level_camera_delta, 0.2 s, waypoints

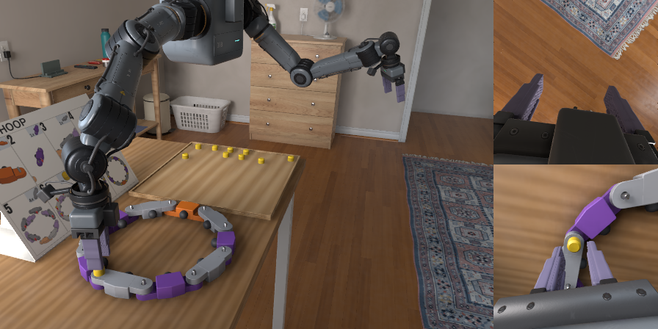R -281 494 666, 0 100 0, -2 0 100, 35. L 590 377 1591, 31 94 16, 18 11 -98, 94. Base. Camera 561, 1 40 92, 100 -2 0

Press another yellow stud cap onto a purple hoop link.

R524490524501497500500 L500500500 B500500500
